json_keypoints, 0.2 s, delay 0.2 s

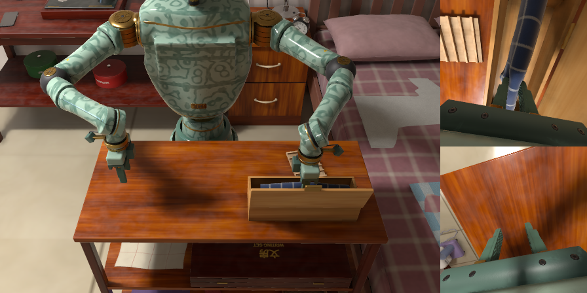R 538 -207 104, -1 1 -100, -100 2 1, 44. L 582 341 94, 0 0 -100, 100 0 0, 20. Base. Camera 1443 115 1090, -72 -2 -69, -2 100 -1
{"right": {"points": [538.3, -208.5, 224.5, 569.6, -208.2, 104.3, 505.8, -206.8, 104.7]}, "left": {"points": [581.7, 340.7, 214.5, 601.6, 340.5, 94.5, 561.7, 340.5, 94.5]}, "base": [0.0, 0.0, 0.000]}

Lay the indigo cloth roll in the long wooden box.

{"right": {"points": [538.3, -208.7, 224.5, 569.5, -208.4, 104.4, 505.7, -207.0, 104.7]}, "left": {"points": [578.4, 340.9, 169.3, 595.5, 340.7, 49.4, 562.4, 340.7, 49.3]}}
